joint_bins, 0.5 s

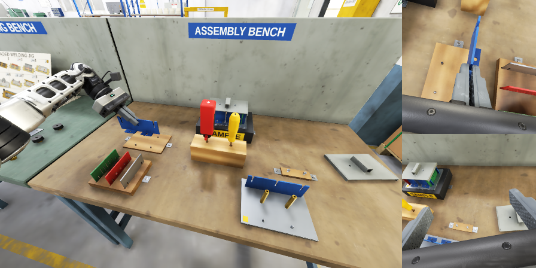R joints 9 71 48 125 -93 94 15, 376 -398 342, 83 15 -54, 17 -98 0, 110. L joints 81 37 -67 39 -64 101 -94, 558 266 124, -12 -68 -72, -98 18 0, 3. Torso joints 385. Base. Camera 126 4 420, 78 4 -63, 5 -100 0

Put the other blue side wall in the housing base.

128 127 130 129 129 130 128 255 127 131 129 135 129 127 131 0 128 109 129 120
